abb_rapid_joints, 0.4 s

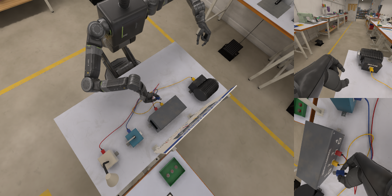R joints 62 41 -39 105 63 -84 151, 589 -146 110, 45 81 -39, 13 -48 -87, 3, tips 15 34 124, 16 59 125, 7 45 63, -10 43 56, -22 42 51. L joints 89 95 -68 124 74 -52 82, 483 366 191, 33 -52 -79, -84 -54 0, 12, tips 15 -28 125, 15 -66 125, 6 -43 74, -10 -40 66, -21 -39 59. Torso joints 172. Base. Camera 752 -458 928, -23 29 -93, 64 77 9
T_ROB_R: MoveAbsJ [62.3,41.0,-38.8,105.4,62.9,-84.2,150.9], vmax, fine, tool0;
T_ROB_R: g_MoveTo 3.1;
T_ROB_R: Set_thumb [15.4,33.6,124.2];
T_ROB_R: Set_index [15.7,58.7,125.2];
T_ROB_R: Set_middle [6.6,44.7,63.1];
T_ROB_R: Set_ring [-10.1,43.2,56.0];
T_ROB_R: Set_little [-21.8,41.5,51.3];
T_ROB_L: MoveAbsJ [89.2,95.0,-68.4,124.1,73.7,-51.7,82.3], vmax, fine, tool0;
T_ROB_L: g_MoveTo 11.8;
T_ROB_L: Set_thumb [14.8,-28.0,124.7];
T_ROB_L: Set_index [15.1,-66.4,125.1];
T_ROB_L: Set_middle [5.9,-43.2,73.7];
T_ROB_L: Set_ring [-10.0,-40.2,65.8];
T_ROB_L: Set_little [-21.5,-39.1,59.3];
Set_torso [172.1];
Set_base [0.0,0.0,0.0];

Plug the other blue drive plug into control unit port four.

T_ROB_R: MoveAbsJ [47.0,48.4,-24.1,95.9,83.0,-74.8,149.6], vmax, fine, tool0;
T_ROB_R: g_MoveTo 0.0;
T_ROB_R: Set_thumb [16.3,48.1,119.1];
T_ROB_R: Set_index [17.7,45.7,120.8];
T_ROB_R: Set_middle [6.6,44.2,63.7];
T_ROB_R: Set_ring [-10.4,42.7,56.1];
T_ROB_R: Set_little [-21.3,41.1,51.8];
T_ROB_L: MoveAbsJ [89.2,94.9,-68.4,124.0,73.8,-51.8,82.3], vmax, fine, tool0;
T_ROB_L: g_MoveTo 12.0;
T_ROB_L: Set_thumb [14.7,-28.1,124.7];
T_ROB_L: Set_index [15.0,-65.9,125.0];
T_ROB_L: Set_middle [5.7,-43.5,74.1];
T_ROB_L: Set_ring [-10.0,-40.2,65.4];
T_ROB_L: Set_little [-20.7,-39.2,59.0];
Set_base [0.1,0.0,0.0];
